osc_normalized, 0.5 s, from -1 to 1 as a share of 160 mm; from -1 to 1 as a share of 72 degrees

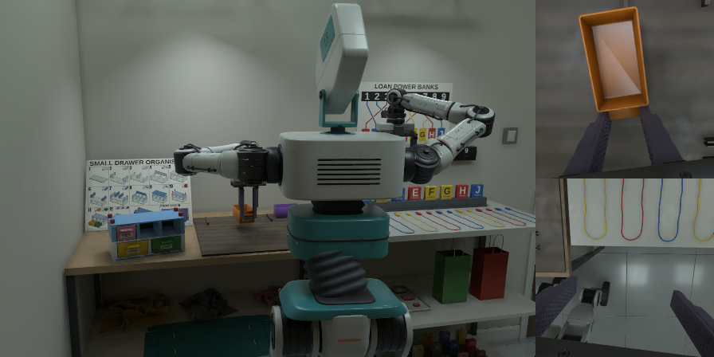R 420 -301 1138, 0 0 -100, 0 -100 0, 128. L 508 230 942, 1 0 -100, 23 -97 0, 39. Base. Camera -1219 321 1416, 98 -9 -19, -9 -100 1

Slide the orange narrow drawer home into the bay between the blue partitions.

[0.000, 0.000, 0.000, 0.000, 0.000, 0.000, -1.00, -0.497, 0.398, 0.328, 0.006, -0.011, 0.055, 0.55, 0.000, 0.000, 0.000]
